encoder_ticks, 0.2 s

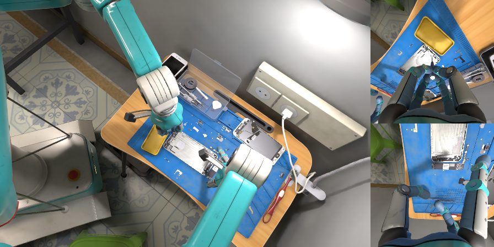R joints 104 59 -77 76 94 -85 48, 640 -271 80, 0 0 -100, 99 -14 0, 16, tips 0 -15 111, 93 0 111, 0 14 111, -95 0 110. L joints 122 19 -85 73 -85 77 -151, 543 -81 98, 10 -6 -99, -62 77 -11, 4, tips 0 9 123, 9 0 123, 0 -8 123, -10 0 124. Torso joints 43. Base. Camera 474 -329 785, 15 33 -93, 95 -30 5
3235,2722,1170,2916,3119,1083,2597,16,0,-15,111,93,0,111,0,14,111,-95,0,110,3438,2265,1075,2877,1080,2927,327,4,0,9,123,9,0,123,0,-8,123,-10,0,124,43,0,0,2048

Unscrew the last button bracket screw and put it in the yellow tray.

3235,2722,1170,2916,3119,1083,2597,16,0,-15,111,96,0,108,0,15,111,-96,0,108,3433,2263,1073,2876,1077,2923,327,0,0,1,119,-3,2,117,1,4,117,3,2,116,43,0,0,2048
